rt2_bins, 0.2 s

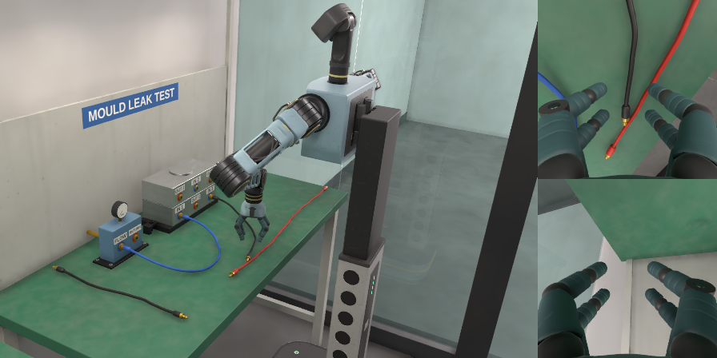R 456 -419 207, 60 -22 -77, 28 96 -6, 44, tips 19 -30 131, 19 30 131, -19 30 131, -19 -30 131. L 245 168 64, 0 0 -100, -93 -37 0, 45, tips 18 31 131, 19 -31 131, -19 -30 131, -19 30 131. Base. Camera -483 1637 948, 39 -84 -38, -90 -44 7

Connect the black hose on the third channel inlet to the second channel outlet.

0 128 128 128 128 128 128 153 128 128 128 128 128 128 128 128 128 128 128 128 128 132 117 128 128 119 204 128 118 128 128 137 128 128 137 128 128 118 128 128 128 128
